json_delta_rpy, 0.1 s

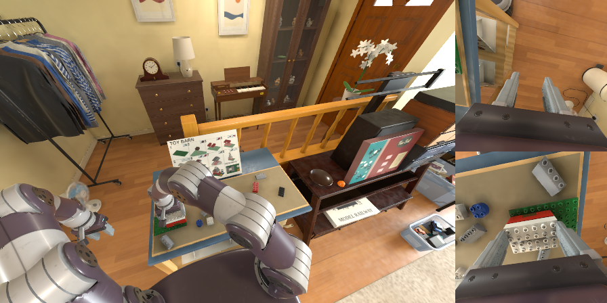R 402 134 92, 1 0 -100, -2 100 0, 89. L 403 426 99, -1 0 -100, -3 100 0, 44. Base. Camera 22 -21 821, 69 -21 -69, -29 -96 0

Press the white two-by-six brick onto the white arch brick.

{"right": {"position": {"x": -0.6, "y": 0.0, "z": -5.3}, "rotation": {"roll": -0.1, "pitch": 0.1, "yaw": 0.0}, "grip": 0.84}, "left": {"position": {"x": -0.4, "y": 0.0, "z": 0.2}}}
